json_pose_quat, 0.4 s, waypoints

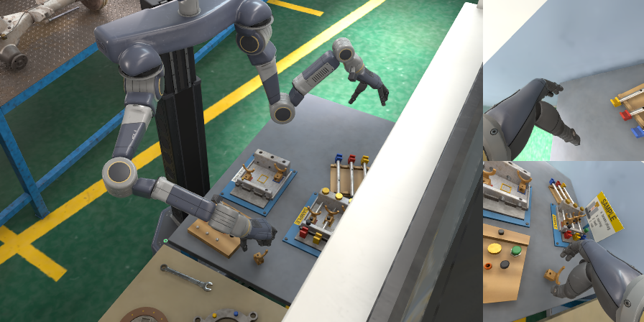R 514 -135 93, -1 0 -100, 18 98 0, 64, tips 15 7 125, 24 86 126, 6 86 126, -10 40 66, -22 39 59. L 361 521 222, 0 0 -100, -67 -74 0, 96, tips 15 12 123, 21 -106 124, 4 -106 125, -13 -107 122, -28 -104 102. Base. Camera 1199 -712 1358, -56 43 -71, 62 78 -2
{"right": {"position": [0.514, -0.135, 0.093], "rotation": [0.003, -0.089, -0.996, 0.002], "gripper": 0.064, "thumb": [0.015, 0.007, 0.125], "index": [0.024, 0.086, 0.126], "middle": [0.006, 0.086, 0.126], "ring": [-0.010, 0.040, 0.066], "little": [-0.022, 0.039, 0.059]}, "left": {"position": [0.361, 0.521, 0.222], "rotation": [0.001, 0.933, -0.359, -0.001], "gripper": 0.096, "thumb": [0.015, 0.012, 0.123], "index": [0.021, -0.106, 0.124], "middle": [0.004, -0.106, 0.125], "ring": [-0.013, -0.107, 0.122], "little": [-0.028, -0.104, 0.102]}, "base": [0.000, 0.000, 0.000]}

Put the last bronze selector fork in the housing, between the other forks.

{"right": {"position": [0.523, -0.134, 0.082], "rotation": [0.000, -0.090, -0.996, 0.002], "gripper": 0.063, "index": [0.024, 0.085, 0.125], "middle": [0.007, 0.085, 0.126], "little": [-0.021, 0.039, 0.059]}, "left": {"position": [0.360, 0.520, 0.222]}}
